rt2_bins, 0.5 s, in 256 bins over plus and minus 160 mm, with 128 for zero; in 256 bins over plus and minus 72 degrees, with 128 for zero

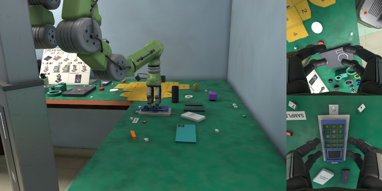R 450 -79 50, 0 0 -100, 76 64 0, 65, tips 18 -41 147, 18 41 147, -18 41 147, -18 -41 147. L 449 432 200, 0 0 -100, -94 -35 0, 34, tips 18 25 130, 18 -25 131, -18 -25 130, -18 25 131. Base. Camera -290 -892 398, 61 74 -27, 77 -64 -3

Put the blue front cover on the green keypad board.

0 128 128 128 128 128 128 174 128 138 128 128 118 128 128 118 128 128 138 128 128 128 128 128 128 128 186 128 128 128 128 128 128 128 128 128 128 128 128 128 128 128
